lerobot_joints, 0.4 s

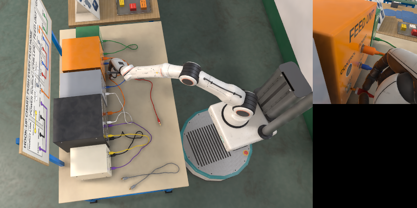R joints 39 63 64 127 -29 -51, 701 -592 46, 45 -9 -89, -20 -98 0, 0, tips 25 51 155, 26 80 157, 9 64 89, -15 61 79, -31 60 72. Torso joints 584. Base. Camera 733 342 1683, -15 -35 -93, -94 33 3
{"j1.pos": 39.1, "j2.pos": 62.7, "j3.pos": 63.7, "j4.pos": 127.1, "j5.pos": -28.7, "j6.pos": -51.4, "grip.pos": 0, "thumb_x.pos": 24.8, "thumb_y.pos": 51.2, "thumb_z.pos": 154.6, "index_x.pos": 26.0, "index_y.pos": 80.0, "index_z.pos": 157.0, "middle_x.pos": 9.1, "middle_y.pos": 63.8, "middle_z.pos": 89.0, "ring_x.pos": -14.8, "ring_y.pos": 61.5, "ring_z.pos": 79.2, "little_x.pos": -31.3, "little_y.pos": 59.9, "little_z.pos": 71.9, "t1.pos": 584.4, "forward.pos": 0.0, "left.pos": 0.0, "turn_left.pos": 0.0}

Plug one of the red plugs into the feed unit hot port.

{"j1.pos": 39.1, "j2.pos": 63.4, "j3.pos": 62.6, "j4.pos": 128.4, "j5.pos": -28.6, "j6.pos": -53.3, "grip.pos": 0, "thumb_x.pos": 26.6, "thumb_y.pos": 62.1, "thumb_z.pos": 149.6, "index_x.pos": 27.8, "index_y.pos": 70.1, "index_z.pos": 152.0, "middle_x.pos": 9.1, "middle_y.pos": 63.7, "middle_z.pos": 89.1, "ring_x.pos": -14.4, "ring_y.pos": 61.0, "ring_z.pos": 78.1, "little_x.pos": -30.5, "little_y.pos": 59.9, "little_z.pos": 72.3, "t1.pos": 584.4, "forward.pos": 0.0, "left.pos": 0.1, "turn_left.pos": 0.0}
